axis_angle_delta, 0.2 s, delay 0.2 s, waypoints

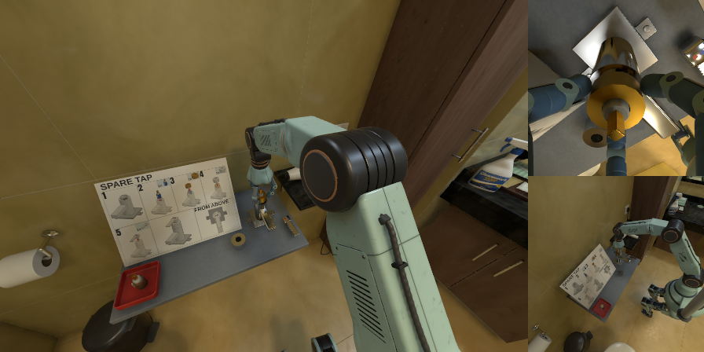R 547 65 132, 0 0 -100, -90 -43 0, 46, tips 0 -31 146, 27 16 146, -27 16 146. Camera 62 187 632, 75 -21 -62, -27 -96 0

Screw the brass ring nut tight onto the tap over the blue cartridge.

position: 0.0 0.0 -0.1; rotation: 0.01 0.00 1.00 48.0; gripper: 5.3; thumb: 0.0 -0.3 0.0; index: 0.4 0.2 0.0; middle: -0.3 0.1 0.0
